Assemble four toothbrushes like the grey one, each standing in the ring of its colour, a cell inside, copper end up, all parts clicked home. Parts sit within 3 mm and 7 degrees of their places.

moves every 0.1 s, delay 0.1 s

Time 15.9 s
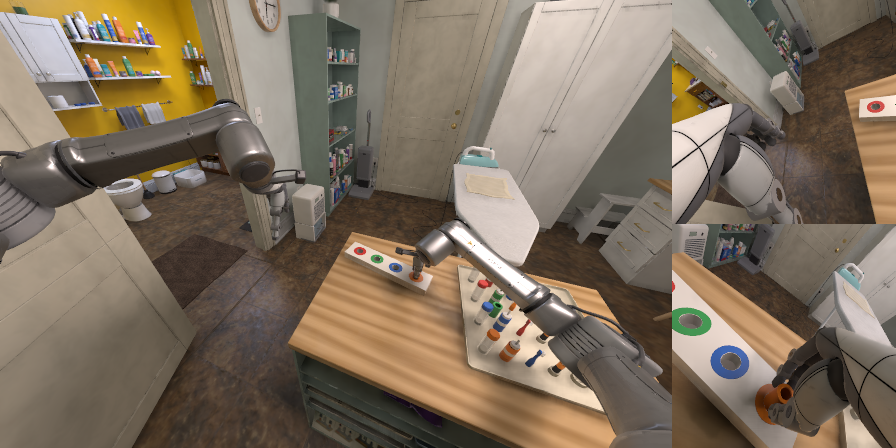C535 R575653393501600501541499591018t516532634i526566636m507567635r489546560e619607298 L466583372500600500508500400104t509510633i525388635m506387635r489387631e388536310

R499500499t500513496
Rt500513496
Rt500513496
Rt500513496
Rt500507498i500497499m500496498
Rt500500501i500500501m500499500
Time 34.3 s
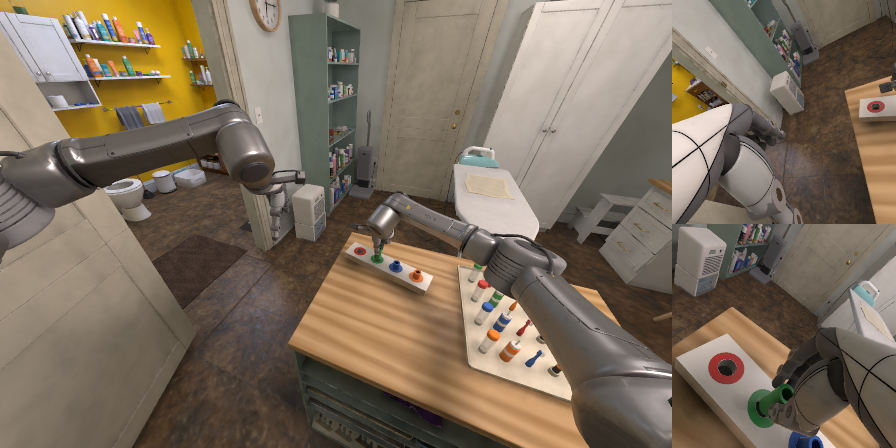C535 R543647416501600501537499593018t516533634i526566635m507568636r489546560e593583328 L466583372500600500508500400104t509510633i525388635m506387635r489387631e388536310

R500502500t500510498
R500504499t500510497
R500504499t500510497
R500505499t499510497
R500505499t499509498
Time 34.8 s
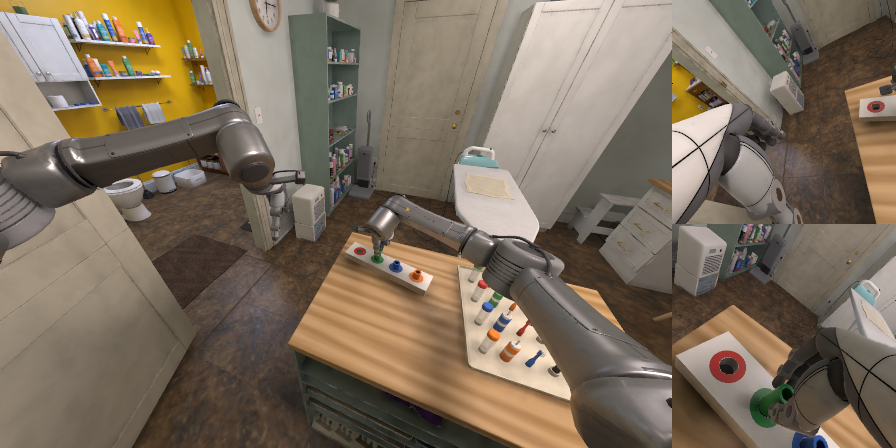C535 R543649416501600501537499593018t516533634i525566635m507568636r489546560e593584327 L466583372500600500508500400104t509510633i525388635m506387635r489387631e388536310

R500503498t499509498
Rt499509498
R500499499t499510497
Rt499510497
R500500499t499510497
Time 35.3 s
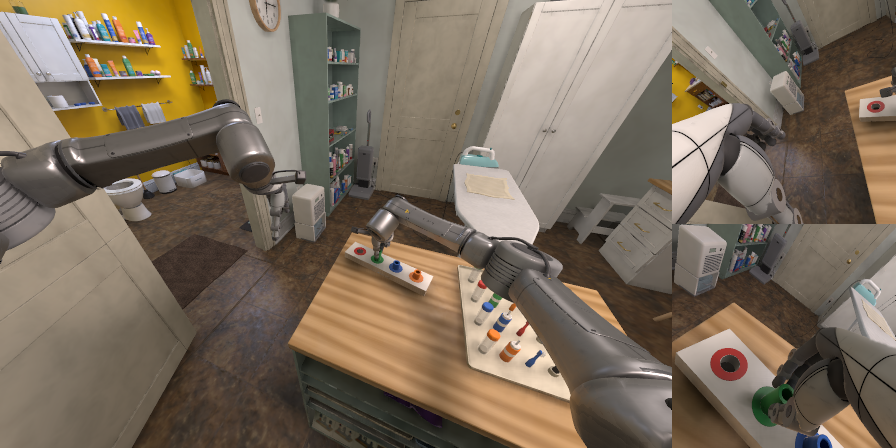C535 R543650416501600501538499593018t516533634i525566635m507568636r489546560e592584327 L466583372500600500508500400104t509510633i525388635m506387635r489387631e388536310

R500505498t499509497
R499510497t499509498
R499509498t499509498
R500504498t499509498
R500501498t499510497
